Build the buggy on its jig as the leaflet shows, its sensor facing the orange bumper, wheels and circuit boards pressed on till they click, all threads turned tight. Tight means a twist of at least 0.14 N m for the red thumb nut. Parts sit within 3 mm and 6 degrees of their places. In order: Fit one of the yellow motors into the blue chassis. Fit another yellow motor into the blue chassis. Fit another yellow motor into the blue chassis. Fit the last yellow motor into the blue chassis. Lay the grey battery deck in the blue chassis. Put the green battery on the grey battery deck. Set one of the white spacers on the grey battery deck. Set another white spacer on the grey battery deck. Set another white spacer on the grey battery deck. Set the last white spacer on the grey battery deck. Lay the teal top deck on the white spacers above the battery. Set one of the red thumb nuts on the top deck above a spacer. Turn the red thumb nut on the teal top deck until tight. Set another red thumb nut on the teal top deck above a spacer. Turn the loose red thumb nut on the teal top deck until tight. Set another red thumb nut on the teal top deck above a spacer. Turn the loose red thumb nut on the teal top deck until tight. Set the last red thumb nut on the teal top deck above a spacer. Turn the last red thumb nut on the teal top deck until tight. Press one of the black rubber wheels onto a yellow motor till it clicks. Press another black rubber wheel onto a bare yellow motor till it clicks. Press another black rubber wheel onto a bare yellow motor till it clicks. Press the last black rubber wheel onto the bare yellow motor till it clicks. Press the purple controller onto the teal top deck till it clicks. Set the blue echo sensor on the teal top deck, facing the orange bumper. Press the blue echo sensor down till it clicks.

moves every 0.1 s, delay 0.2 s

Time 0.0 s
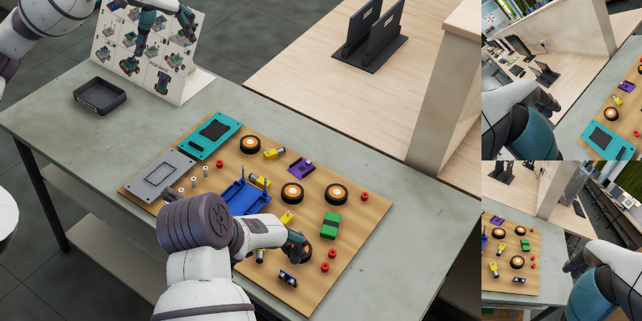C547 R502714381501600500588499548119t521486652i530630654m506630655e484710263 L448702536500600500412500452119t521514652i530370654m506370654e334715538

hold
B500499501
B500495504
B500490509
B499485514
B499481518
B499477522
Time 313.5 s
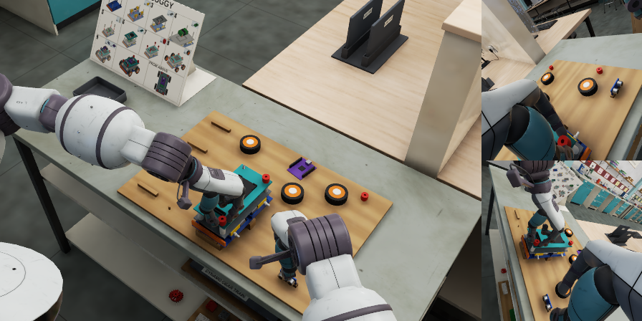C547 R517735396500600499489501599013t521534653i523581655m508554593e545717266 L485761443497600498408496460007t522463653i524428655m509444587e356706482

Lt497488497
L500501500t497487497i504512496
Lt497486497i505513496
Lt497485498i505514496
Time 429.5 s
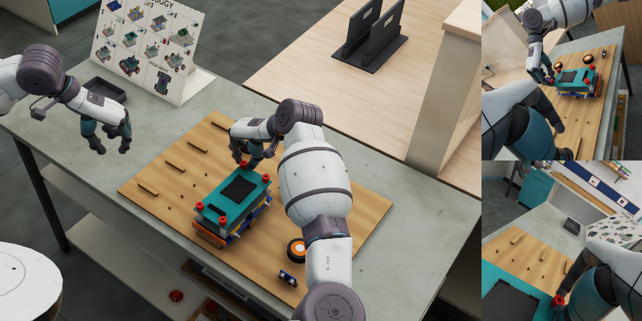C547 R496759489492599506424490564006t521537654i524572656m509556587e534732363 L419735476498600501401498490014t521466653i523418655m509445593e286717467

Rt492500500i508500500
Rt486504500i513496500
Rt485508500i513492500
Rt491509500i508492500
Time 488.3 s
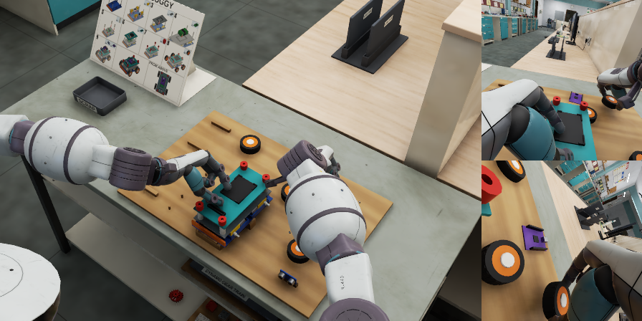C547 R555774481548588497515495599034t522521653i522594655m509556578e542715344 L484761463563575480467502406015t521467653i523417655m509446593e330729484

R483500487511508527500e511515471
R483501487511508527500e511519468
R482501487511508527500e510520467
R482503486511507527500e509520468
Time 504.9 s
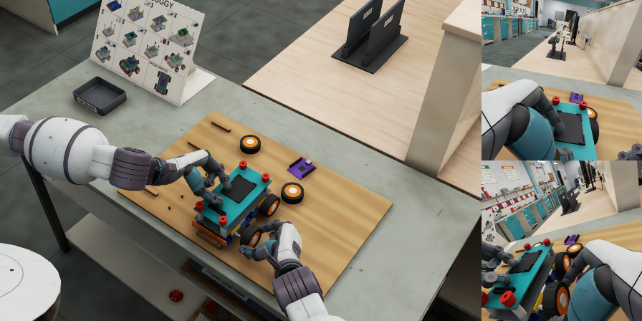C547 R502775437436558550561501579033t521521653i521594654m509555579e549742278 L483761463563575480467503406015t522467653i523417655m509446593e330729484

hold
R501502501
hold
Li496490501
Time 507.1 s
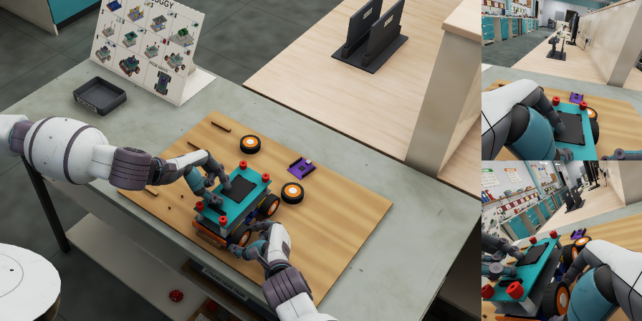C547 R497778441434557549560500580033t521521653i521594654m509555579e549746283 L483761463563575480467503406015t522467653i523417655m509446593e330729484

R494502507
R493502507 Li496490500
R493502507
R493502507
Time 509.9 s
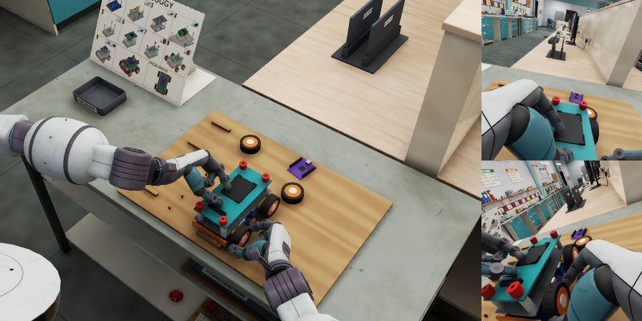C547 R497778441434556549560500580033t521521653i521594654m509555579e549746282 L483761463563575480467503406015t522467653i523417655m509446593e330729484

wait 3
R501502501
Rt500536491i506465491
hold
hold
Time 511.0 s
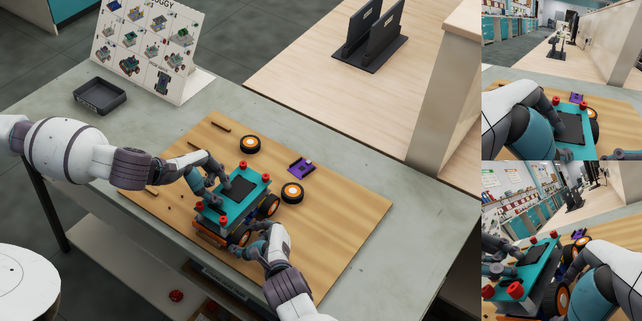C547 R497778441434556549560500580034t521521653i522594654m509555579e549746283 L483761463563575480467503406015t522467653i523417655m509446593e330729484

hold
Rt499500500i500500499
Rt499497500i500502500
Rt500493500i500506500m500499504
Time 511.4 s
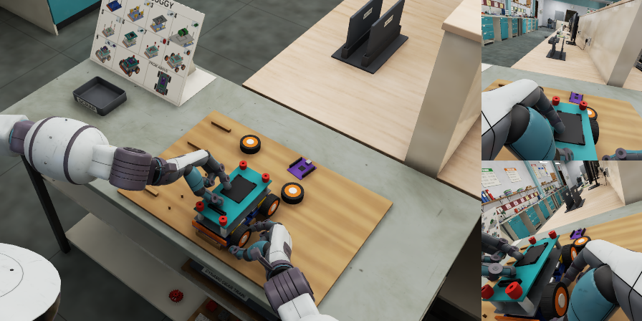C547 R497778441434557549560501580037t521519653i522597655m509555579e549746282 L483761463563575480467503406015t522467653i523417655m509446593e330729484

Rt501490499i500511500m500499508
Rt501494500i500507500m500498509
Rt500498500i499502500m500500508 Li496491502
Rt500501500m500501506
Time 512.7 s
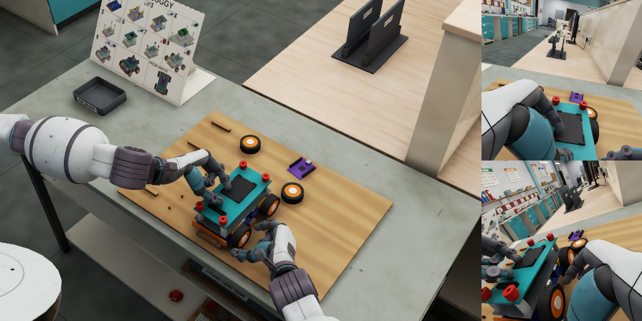C547 R500776439434557549560501580048t521511653i521605654m509554592e549745280 L484761463562576480467502406016t522467653i522415655m509446593e331729484

R505476490499495494500 L502472506502502503500t500511500i499496499e504479499
R506476485497492489500 L505477514506504507500t500511500i500498500
R508476480495488485500 L508487523509507511500t500512500i501497500
R510473475494485481500 L512498532513510515500t500510500i501496500
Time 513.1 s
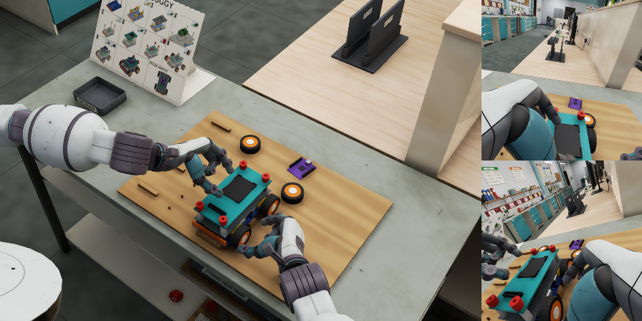C547 R504766435435561545556498583048t521511653i521605654m509554592e549739275 L484752466559578480466502406036t521478653i520399655m509446593e332724483

R511470471494483478500 L515505538516513517500t500506500e523483500
R511468469494482477500e498480492 L516509541518514519500e527481499
R511468469493482476500 L515511542518513519500i500499500e529484499
R511468469493482476500 L515512542518513519500e532485498
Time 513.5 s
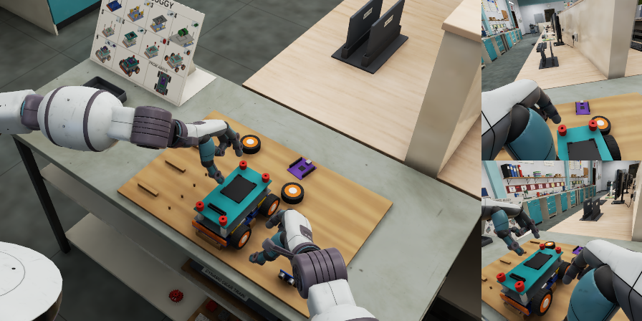C547 R508755423448581528536491593048t521511653i521605654m509554592e548732271 L489752480538592489450510414048t521489653i521395655m509446593e339716483

R510470469493482477500 L516514542518514520500e535486497
R510470470493482477500 L516512542519514520500e536487496
R509471470493483478500 L516514541519514519500e536492496
R508476475494486481500 L515515541519514519500e536493495
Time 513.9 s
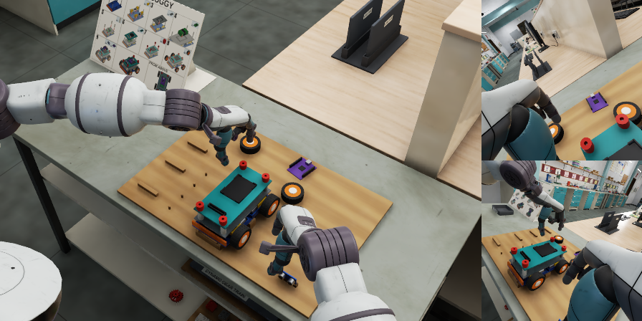C547 R514743409474596510508492599048t521511653i521604654m509554592e547725269 L494757498509599509430513430049t521490653i521395655m509446593e352710483

R506483481495489485500 L515516541519513519500e535494494
R504493489497493491500 L515514538518513518500
R502504494498497496500 L512516534516512516500
R502505498499499498500 L509519527513509512500
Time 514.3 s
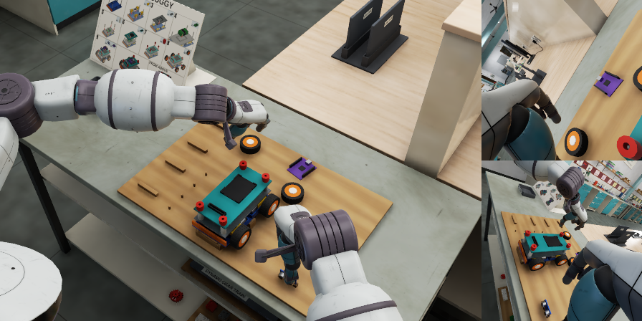C547 R517734398499600500488500599048t521511653i521604654m509554592e547720269 L500763519484591538413506451049t521490653i521394655m509446593e370706480

L506524518509506508500
L503528509505503504500e509510500
L501528503502502502500e505508500
L500522500e501508501
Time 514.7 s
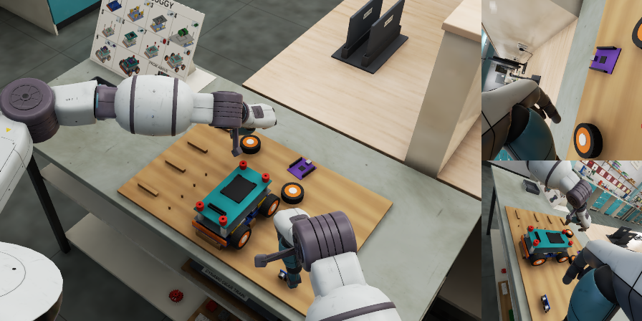C547 R518735398501600499487501599048t521511653i521604654m509554592e547720268 L502772528477583551409499459049t521490653i521394655m509446593e378709479

L500512500
L499509499
hold
hold
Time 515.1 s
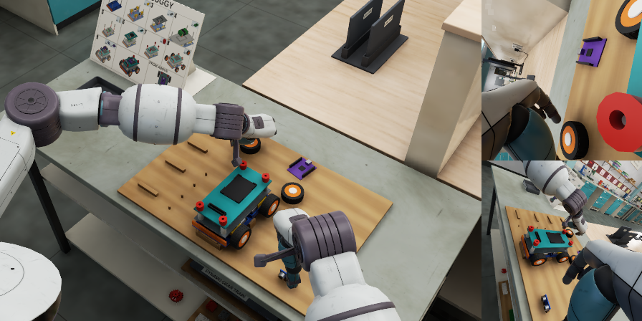C547 R518735398500600499487501599048t521511653i521604654m509554592e546720268 L502778528477582552408499460049t521490653i521394655m509446593e378712479

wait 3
R500500499
R499498498
hold
hold
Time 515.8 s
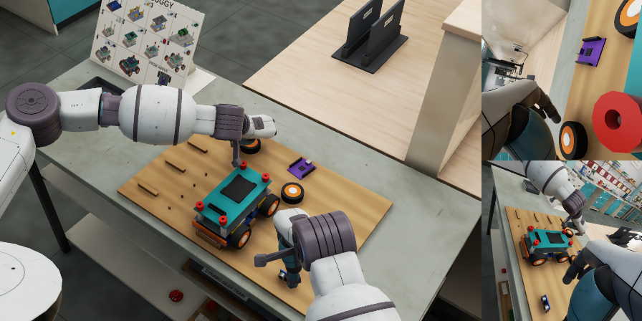C547 R518735398500600499487501599048t521511653i521604654m509554592e546720268 L502779528477582552408499460049t521490653i521394655m509446593e378712479

hold
L500504501
L501508501
L501511500
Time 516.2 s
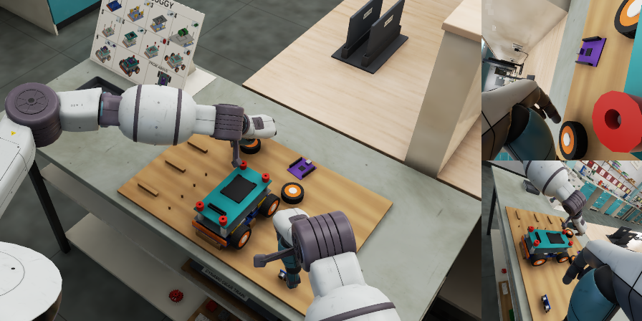C547 R518735397500600499487501599048t521511653i521604654m509554592e546720268 L502779528477582552408499460049t521490653i521394655m509446593e378712479

L500510500
hold
L500502500
hold
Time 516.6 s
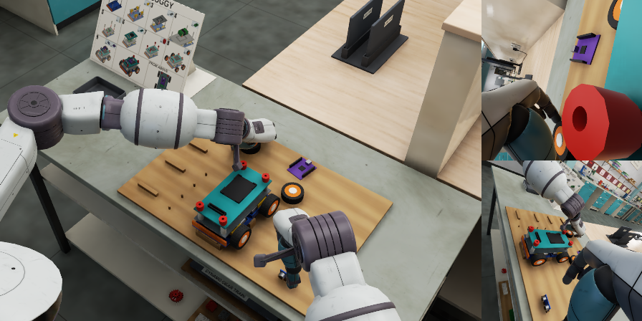C547 R518735397500600499487501599048t521511653i521604654m509554592e546720268 L502783528477582552408499460049t521490653i521394655m509446593e378714479

Lt500496500i500504500
Lt500492500i500507500
Lt500489500i500510500
Lt500488500i500511500
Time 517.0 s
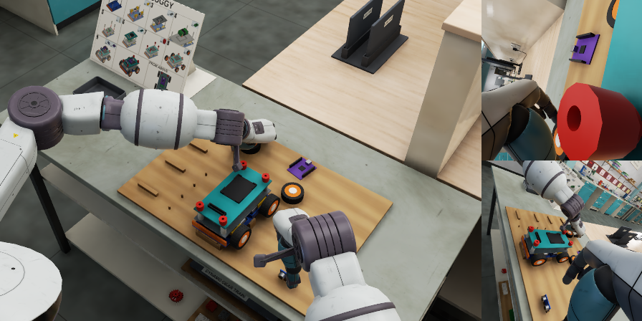C547 R518735397500600499487501599048t521511653i521604654m509554592e546720268 L503783528477582552408499460046t521488653i521396655m509446593e379715479

Lt500501500i500502500
Lt501493499i501508499m500500498
Lt502479496i503521496m500501496
Lt503466492i505533492
Lm500500496
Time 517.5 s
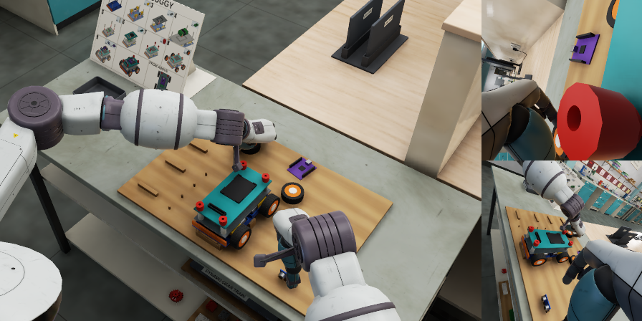C547 R518735397500600499487501599048t521511653i521604654m509554592e546720268 L503783528477582552408499460035t521480653i521405654m509446592e379715479

Lt502465492i505535491m500500496
Lm500500496
Lm500500496
hold
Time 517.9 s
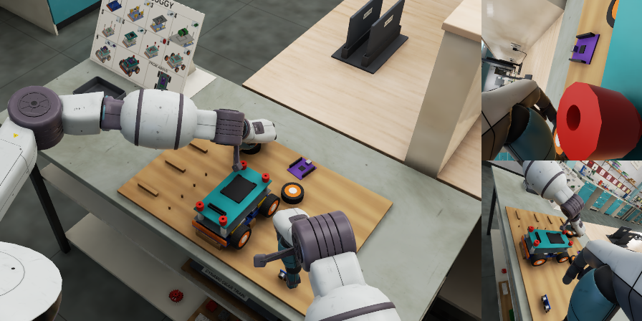C547 R518735397500600499487501599048t521511653i521604654m509554592e546720268 L503783528477582552408499460032t521479653i521406654m509447586e379715479

Lt503465491m500500496
hold
R499501502 L500497500m500500497
R498502505500501500500 L500490500m500499498
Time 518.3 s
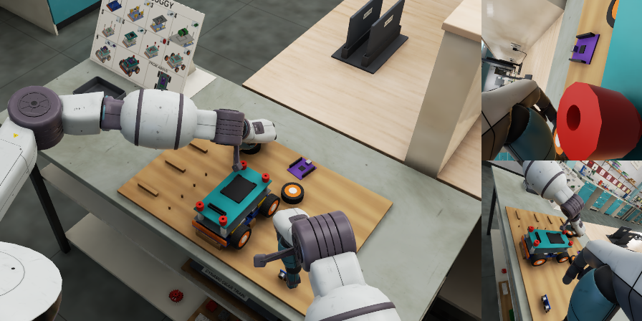C547 R518735397500600499487501599048t521511653i521604654m509554592e546720268 L503783528477582552408499460032t521479653i521405654m509446582e379715479

R495503511500502500500 L499484499499499499500
R492505518500504500500 L497481498498499498500m500498498e494490500
R490508525500505500500 L495483495494498495500e489493502
R488510529500505500500 L492489491488496491500e479498504
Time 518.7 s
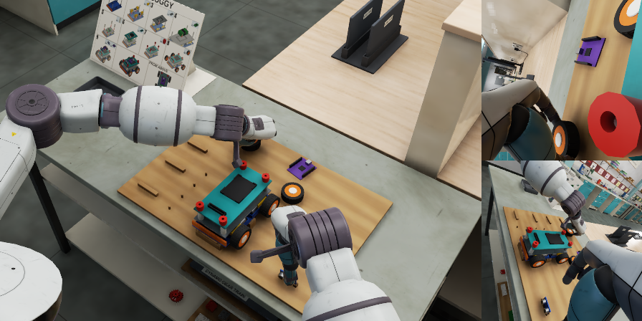C547 R516736400500600499489501599048t521511653i521604654m509554592e547720270 L502778528477583551409499460033t521478653i521405654m509445580e378713479

R487510531500505500500 L488496488483494488500
R487510532500506500500 L485497487480493485500
R487511532500506499500 L483498484478493483500
R487510533501506499500 L482497484477493482500t503465491i506535491e456515507
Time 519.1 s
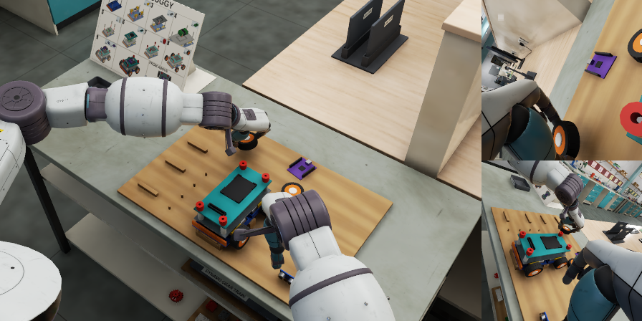C547 R512739413500600499497501600048t521511653i521604654m509554592e549718281 L499775523487593533412504454033t521478653i521405654m509444579e370712481

R487510532501506500500e501494533 L482498483477493482500
R487510531501506500500 L482498483477493483500
R487509531500506499500 L482500482476493483500e458522502
R487510532500506499500 L482499483476492482500t503467492i503532491e459521500
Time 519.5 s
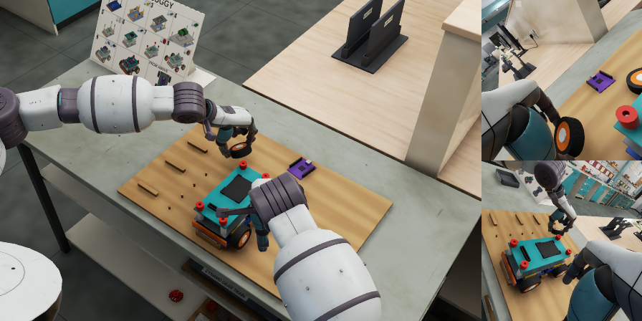C547 R506744426500600499506501600048t521511653i521604654m509554592e550716296 L493774514510600502419509443030t521477653i523408655m509444579e353719484

R487510532501505500500 L482501482476492482500t504469493i503530492e458523498
R487511532501505500500 L482502482476493482500t504470493i503529492e458525496
R488511532501506499500 L483501482476493482500t504471493i504528493e461524495
R487511532500506499500 L482502482477493482500t503471494e461524493
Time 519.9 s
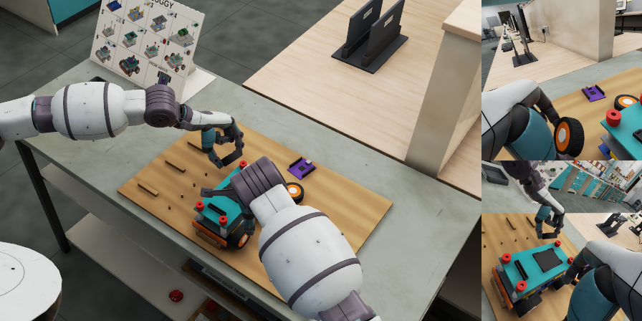C547 R501748440500600499514501599048t521511653i521604654m509554592e550715311 L487773505535590473428507431030t521477653i522408654m509444579e336728484

R487510531500506500500 L484503483478493484500
R487509532501506500500 L487501485481494486500t502470493
R488510530501506499500 L491505488487496490500
R489510528501505499500 L495509492492498494500
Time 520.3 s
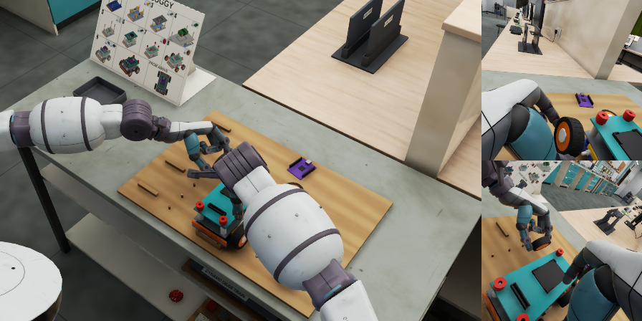C547 R495753455500600499524501597048t521511653i521604654m509554592e546714330 L480773497559564451437499422031t522477653i522408654m509444579e318739481

R491508524500504500500 L500513495496499497500t503469493i505529493
R493506517500503500500 L506514493498500498500
R496507510e496498510 L507511493t503468492i504530492
R499511504 L504505496
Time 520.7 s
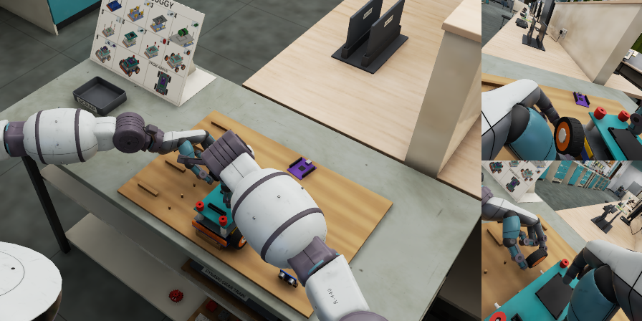C547 R491756464500600499529501596048t521511653i521604654m509554592e544715339 L480776494564557448439497421030t522477653i522408655m509444579e315742480

R500513500 L501501499
R499512499
R500507500
hold
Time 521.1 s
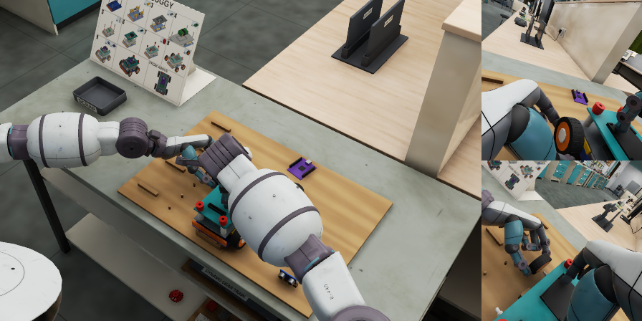C547 R490760466500600499530501595048t521511653i521604654m509554592e543715342 L481778492564556448438498421030t522477653i522408654m509444579e316744480

hold
R500506500i501500500
hold
R500507500i501501501
R500510500
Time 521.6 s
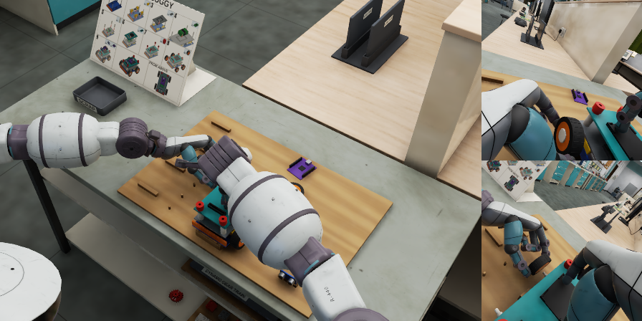C547 R490760466501600501530499595048t521511653i521604654m509554592e543716341 L481778492564556448438498421030t522477653i522408654m509444579e316744480

R500512500
R500514500
R500515500497500501500
hold
Ri502501500
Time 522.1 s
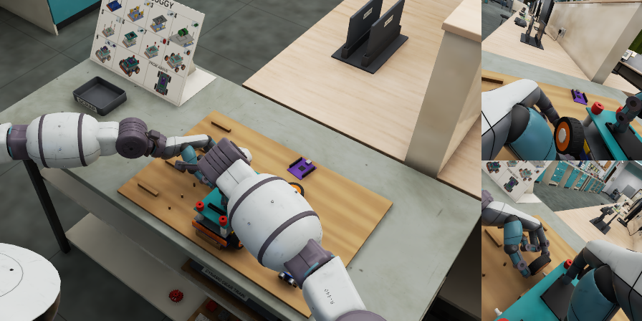C547 R490760466501600503530497595048t521511653i521604655m509554592e543717341 L481778492564556448438498421030t522477653i522408654m509444579e316744480

hold
hold
Ri502501501
hold
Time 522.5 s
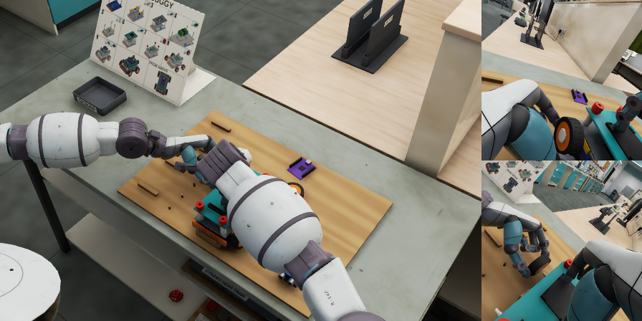C547 R490760466501600503531496595048t521511653i521604654m509554592e543717341 L481778492564556448438498421030t522477653i522408654m509444579e316744480

R500515501 L501502501
R500516501 L501504501499500499500
Rt500500501 L501507501498499498500
L501510502497498497500
L502510502497498497500e500502500
L502509502498498498500e499501500
L502505502499499498500
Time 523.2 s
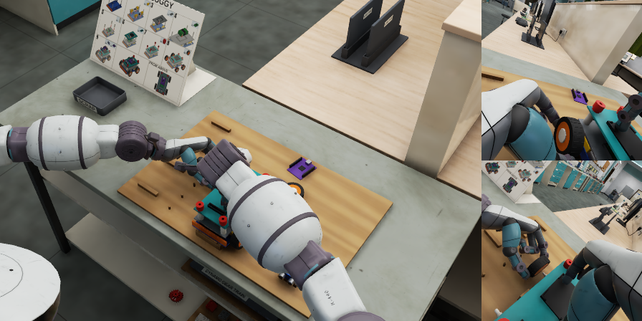C547 R490760466501600503531497595048t521512654i521604655m509554592e543717341 L481780492567553448440497420030t522477653i522408654m509444579e316745480

hold
L501502502
Rt500500499
hold
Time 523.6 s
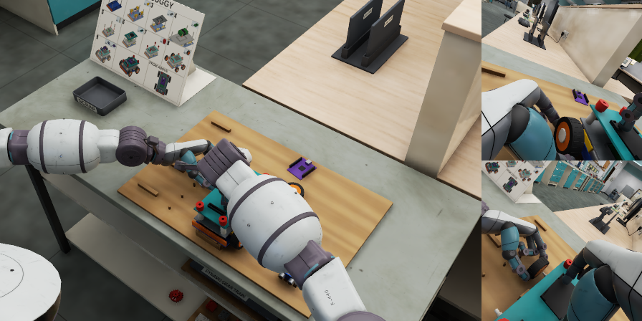C547 R490760466501600503531497595047t521512654i521604655m509554592e543717341 L482781492569551448440498420030t522477653i522408654m509444579e316746480

Rt500502499i501497500
Rt501507500i501493500m500500497
Rt501506500i501494500m500499496 L502504503
Rt501505500i501496500
